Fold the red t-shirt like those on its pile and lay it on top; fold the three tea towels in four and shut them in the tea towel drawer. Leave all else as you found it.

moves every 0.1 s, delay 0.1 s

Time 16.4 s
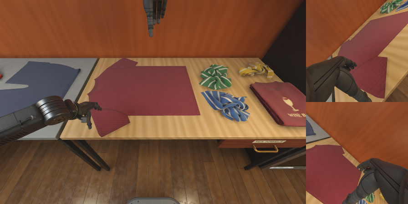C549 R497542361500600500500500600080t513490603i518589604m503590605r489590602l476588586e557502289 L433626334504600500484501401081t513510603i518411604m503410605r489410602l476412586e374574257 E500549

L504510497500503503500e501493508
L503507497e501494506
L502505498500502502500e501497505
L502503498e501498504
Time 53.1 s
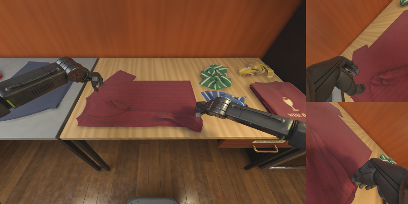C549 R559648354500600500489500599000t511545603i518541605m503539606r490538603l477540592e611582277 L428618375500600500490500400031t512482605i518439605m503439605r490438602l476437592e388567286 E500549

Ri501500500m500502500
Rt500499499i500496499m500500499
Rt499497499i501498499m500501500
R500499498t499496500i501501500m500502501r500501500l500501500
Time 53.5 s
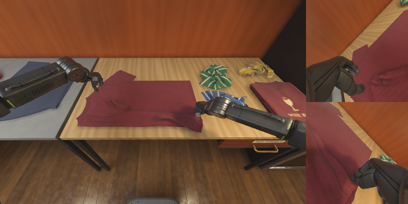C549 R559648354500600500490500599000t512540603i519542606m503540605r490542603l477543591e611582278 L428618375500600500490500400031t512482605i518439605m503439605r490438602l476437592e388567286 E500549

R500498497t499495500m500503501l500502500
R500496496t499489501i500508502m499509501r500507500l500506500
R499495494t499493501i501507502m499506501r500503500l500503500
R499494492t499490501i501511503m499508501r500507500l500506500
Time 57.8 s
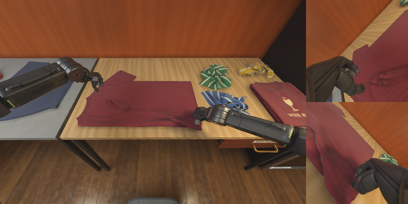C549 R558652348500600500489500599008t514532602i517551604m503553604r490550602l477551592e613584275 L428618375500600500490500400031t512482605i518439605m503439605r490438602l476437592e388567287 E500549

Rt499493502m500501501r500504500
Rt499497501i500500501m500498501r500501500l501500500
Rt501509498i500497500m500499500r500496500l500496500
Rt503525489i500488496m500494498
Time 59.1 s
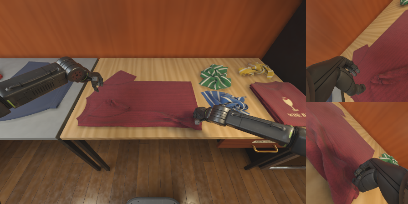C549 R558652348500600500489500599000t514538601i518550605m503550605r489545603l477547592e613584275 L428618375500600500490500400031t512482605i518439605m503439605r490438602l476437592e388567287 E500549

Ri498477489
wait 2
Rt505532478m501488495
Rl500499500
hold
Rt504532477m499487494r500499499
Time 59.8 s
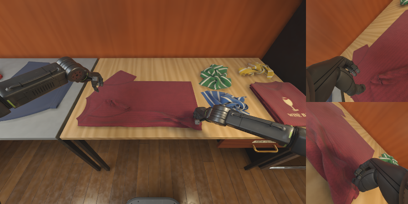C549 R558652348500600500490500599000t515538602i519550605m505550605r489545603l477546592e613584275 L428618375500600500490500400031t512482605i518439605m503439605r490438602l476437592e388567287 E500549

R500499500500500500500
Ri497476489
R501497500
R502494502r500499500l500499500
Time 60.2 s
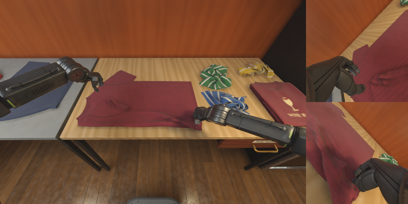C549 R558652348500600500489500599000t514538602i518550605m502550605r489544602l477546592e613583275 L428618375500600500490500400031t512482605i518439605m503439605r490438602l476437592e388567287 E500549

R502491504t505533477i498475488
R502491507
R502492510m502487494
R502494512t506534476r500499500
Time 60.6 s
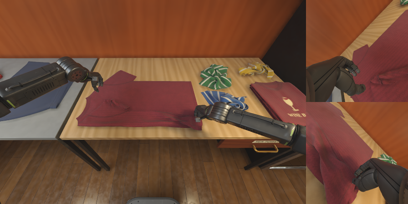C549 R558649349500600500490500599000t514538602i518550606m502549605r489543602l476545592e613583275 L428618375500600500490500400031t512482605i518439605m503439605r490438602l476437592e388567286 E500549

R502495514l500499500
R502496516
R502497516
R502498514
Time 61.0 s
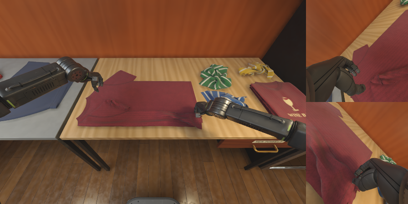C549 R559648354500600500489500599000t514538602i518550606m501549605r489543602l476544592e611582277 L428618375500600500490500400031t512482605i518439605m503439605r490438602l476437592e388567286 E500549

R502498510
R501499506
hold
hold
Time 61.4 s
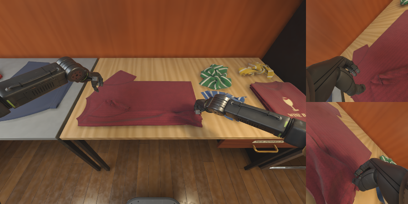C549 R560648358500600500489500599000t514538602i518550606m501549605r489543602l476544592e610582279 L428618375500600500490500400031t512482605i518439605m503439605r490438602l476437592e388567286 E500549

hold
R501500502
R502501505
R503501508
R503501508
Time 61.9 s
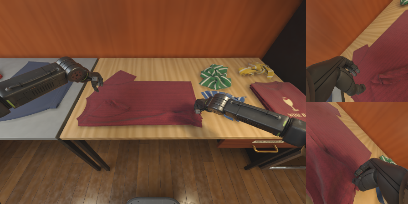C549 R560648359500600500489500599000t514538602i518550606m501549605r489543602l476544592e609583280 L428618375500600500490500400031t512482605i518439605m503439605r490438602l476437592e388567286 E500549

R502501506
hold
hold
hold
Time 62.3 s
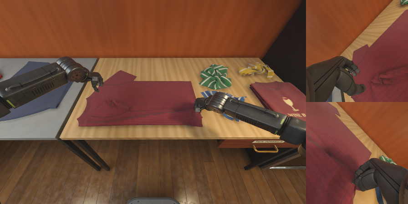C549 R560649361500600500489500599000t514538602i518550606m501549605r489543602l476544592e608583281 L428618375500600500490500400031t512482605i518439605m503439605r490438602l476437592e388567286 E500549

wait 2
Rt504529481i499478489m502489495r500501500l500501500
Rt501513494i499488495m502495498r500505501l500505500
Rt500495501i500498499m502500500r500508500l500508500
Rt499490502i501500500m501501500r500507500
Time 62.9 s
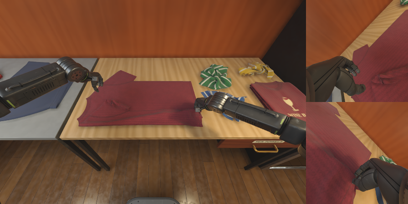C549 R560649361500600500489500599000t513537602i517550606m502549605r489545602l476547592e608583281 L428618375500600500490500400031t512482605i518439605m503439605r490438602l476437592e388567286 E500549

Rt499489502i501501500m501502500l501504500
Ri500501500m500501500r500501500
Rt500495501i500503500m500503500r500503500l500503500
Rt500498500l500503500
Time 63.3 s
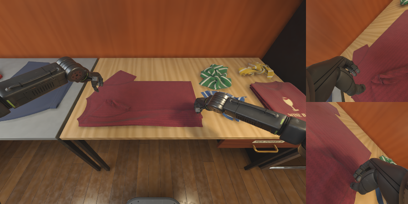C549 R560649361500600500490500599011t512527604i518551605m503551605r489551602l477552592e608583281 L428618375500600500490500400031t512482605i518439605m503439605r490438602l476437592e388567286 E500549

hold
hold
Rt500498500i500503500m500503500r500503500l500503500
hold
Rt500498500
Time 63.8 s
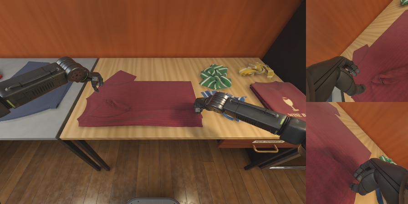C549 R560649361500600500490500599017t512525604i518554605m503554605r489555602l477556592e608583281 L428618375500600500490500400031t512482605i518439605m503439605r490438602l476437592e388567286 E500549

hold
R500496499t500499500i500501500r500501500l500501500
R500492499t500499500
R501483500t500498500i500502500m500502500r500502500l500502500
R502475501
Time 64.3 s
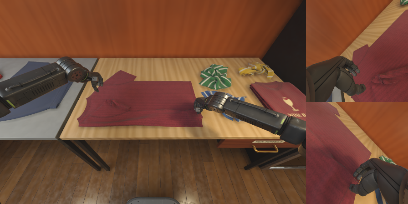C549 R561648361500600500490500599020t512523604i518556605m503556605r489557602l477558592e609582281 L428618375500600500490500400031t512482605i518439605m503439605r490438602l476437592e388567286 E500549

R503467502
R505463502
R507461501e507482499
R508460501e507480499
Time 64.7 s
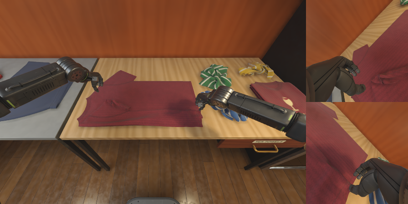C549 R561639362500600500490500599023t512521604i518558605m503558605r489558602l477559592e610579280 L428618375500600500490500400031t512482605i518439605m503439605r490438602l476437592e388567286 E500549

R509460501
R509462501
R509468501
R507475500
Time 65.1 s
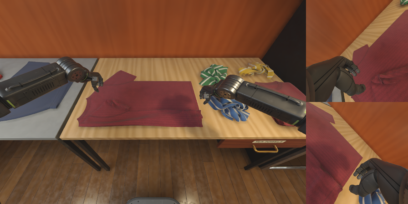C549 R564627362500600501490499599024t512521604i518558605m503558605r489558602l477560592e613573279 L428618375500600500490500400031t512482605i518439605m503439605r490438602l476437592e388567286 E500549

R505484500
hold
hold
hold
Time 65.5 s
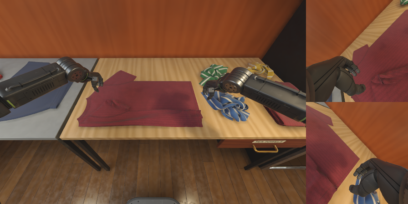C549 R566620363500600500489500599024t512521604i518558605m503558605r489558602l477560592e614571279 L428618375500600500490500400031t512482605i518439605m503439605r490438602l476437592e388567286 E500549

hold
B501500500
B506500500
B516500500
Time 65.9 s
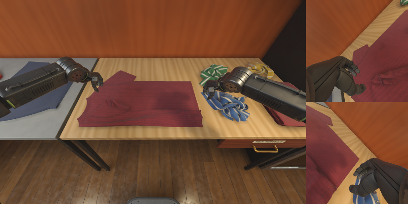C549 R566620363500600500489500599024t512521604i518558605m503558605r489558602l477560592e614571279 L428618375500600500490500400031t512482605i518439605m503439605r490438602l476437592e388567286 E500549

B526500500
B534500501
B541501501
B547501501
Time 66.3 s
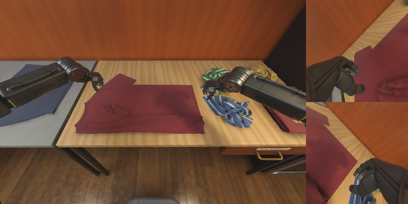C549 R566620364500600500490500599024t512521604i518558605m503558605r489558602l477560592e614571277 L428618376500600500490500401031t512482605i518439605m503439605r490438602l476437592e388567285 E500549

R499498498 B551500500
B552500500
B552500501
B550500501
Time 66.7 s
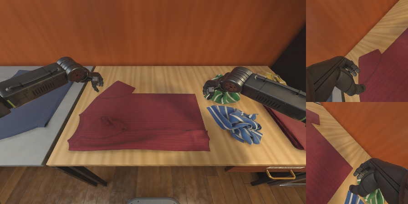C549 R566620363500600500490500599024t512521604i518558605m503558605r489558602l477560592e614571276 L428618375500600500490500400031t512482605i518439605m503439605r490438602l476437592e388567284 E500549

B546500501
B540501500
B533501500
B524500500
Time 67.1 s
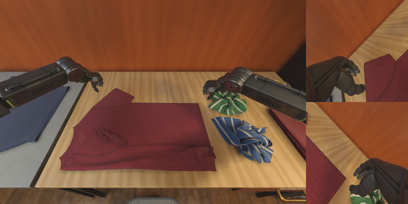C549 R566620362500600500489500599024t512521604i518558605m503558605r489558602l477560592e614570276 L428618374500600500490500400031t512482605i518439605m503439605r490438602l476437592e388566283 E500549

B515500501
hold
hold
B500500500
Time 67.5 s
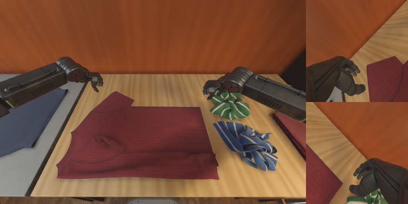C549 R566620362500600500489500599024t512521604i518558605m503558605r489558602l477560592e614570277 L428618374500600500490500400031t512482605i518439605m503439605r490438602l476437592e388566285 E500549

E500507
E500521
E500532
E500529
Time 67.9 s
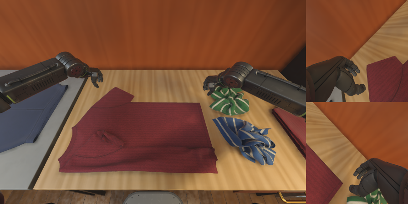C552 R566619363500600500490500599024t512521604i518558605m503558605r489558602l477560592e614570279 L428617375500600500490500401031t512482605i518439605m503439605r490438602l476437592e388566286 E500551

hold
hold
hold
hold
